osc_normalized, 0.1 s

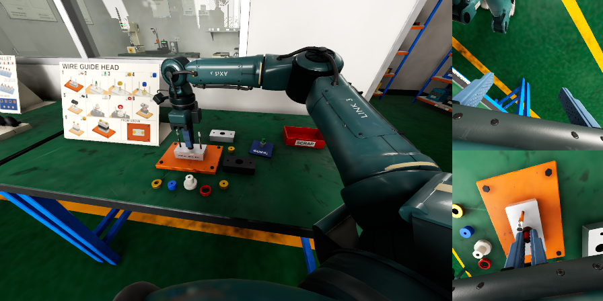R 526 -130 68, 0 0 -100, 80 -60 0, 10. L 264 387 240, 0 0 -100, 0 100 0, 110. Base. Head -28 37. Camera 106 -41 344, 71 -37 -60, -47 -88 0

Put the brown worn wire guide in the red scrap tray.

[0.002, 0.000, 0.036, 0.000, 0.000, 0.000, 1.00, 0.000, 0.000, 0.000, 0.000, 0.000, 0.000, -1.00, 0.000, 0.000, 0.000, 0.000, 0.000]
